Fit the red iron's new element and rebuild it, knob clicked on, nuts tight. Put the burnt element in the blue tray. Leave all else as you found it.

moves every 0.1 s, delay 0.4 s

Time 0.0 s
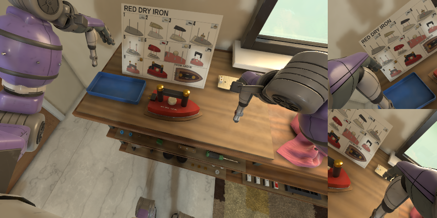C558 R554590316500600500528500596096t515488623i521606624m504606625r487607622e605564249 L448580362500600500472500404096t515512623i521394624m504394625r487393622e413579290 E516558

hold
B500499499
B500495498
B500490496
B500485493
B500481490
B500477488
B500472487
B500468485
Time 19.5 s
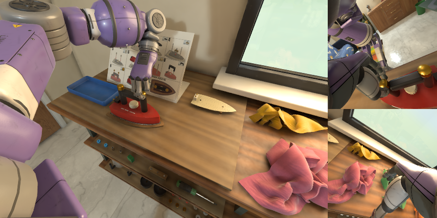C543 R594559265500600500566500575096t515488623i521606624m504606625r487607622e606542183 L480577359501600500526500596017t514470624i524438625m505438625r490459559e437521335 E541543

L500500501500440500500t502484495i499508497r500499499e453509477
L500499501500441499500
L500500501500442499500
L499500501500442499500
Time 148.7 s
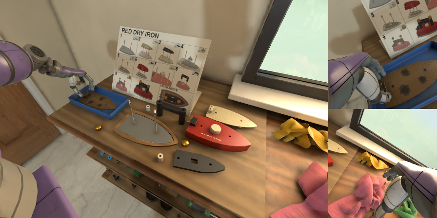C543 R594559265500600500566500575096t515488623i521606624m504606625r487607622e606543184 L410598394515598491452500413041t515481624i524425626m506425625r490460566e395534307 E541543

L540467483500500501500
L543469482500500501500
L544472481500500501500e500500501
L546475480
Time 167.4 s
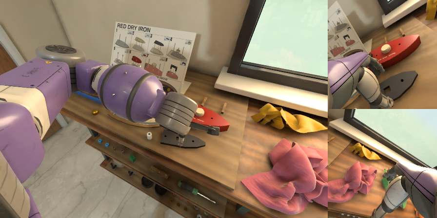C543 R594559265500600500566500575096t515488623i521606624m504606625r487607622e606543184 L515600331500600501477501403067t515494624i523412626m506412625r490460566e440541335 E541543

L500503500t500495500i500505500m500505500
Li500505500m500505500
Li500505500m500501500
Li500499500
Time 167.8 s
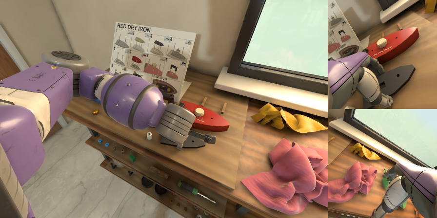C543 R594559265500600500566500575096t515488623i521606624m504606625r487607622e606543184 L515607331500600501477501403059t515490624i523416626m506417625r490460566e440545335 E541543

Lt501494500i500502500m500503500
Lt501483498i500508499m500508498r500500498
Lt502472496i499514498m500514497r500500497
Lt502470495i499514498m500514497
L499503500501500500500t503469494i499515498m499515497r500500497
Lt503469494r500500497
hold
Lr500500497
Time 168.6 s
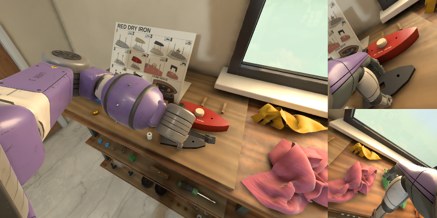C543 R594560265500600500566500575096t515488623i521606624m504606625r487607622e606543184 L515608331500600501477501403053t515489624i524421625m506420625r490459564e440544335 E541543

hold
hold
Lr500499497
L500502501
L500499501
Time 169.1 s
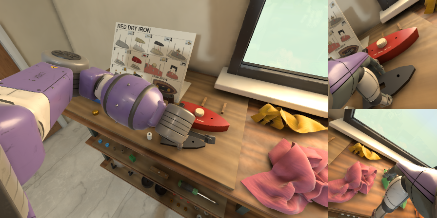C543 R594560265500600500566500575096t515488623i521606624m504606625r487607622e606543184 L515607331500600501477501403052t515488624i524421625m506421625r490459560e440544335 E541543

L500495501r500499499
L500488501
L500480500
L498473501500501500500
L496468503500503500500
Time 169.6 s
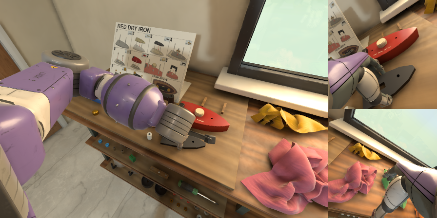C543 R594560265500600500566500575096t515488623i521606624m504606625r487607622e606543184 L515607331500600501477501403052t515488624i524421625m506421625r490458556e440544335 E541543

L492463506500504500500
L488461509500504500500e478479495
L484461512500504500500e473478492
L481464515500504500500
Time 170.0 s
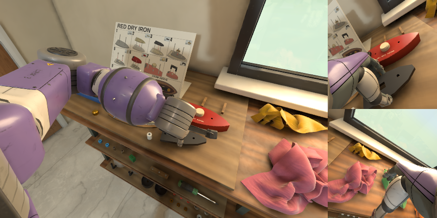C543 R594560265500600500566500575096t515488623i521606624m504606625r487607622e606543184 L514601331500600501477501403052t515488624i524421626m506421626r490458556e439542335 E541543

L478466517500504500500
L476468519500504500500
L475471520500504500500
L473473521500504500500
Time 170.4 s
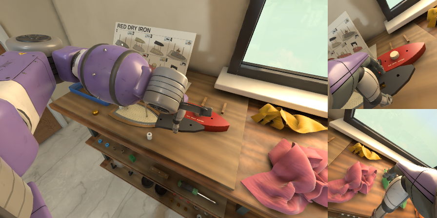C543 R594560265500600500566500575096t515488623i521606624m504606625r487607622e606543183 L510586335500600501471501404052t515488624i524421626m506421626r490458556e430534333 E541543

L471476522500504500500
L471478523500504500500
L470481524500504500500
L469484524500504500500
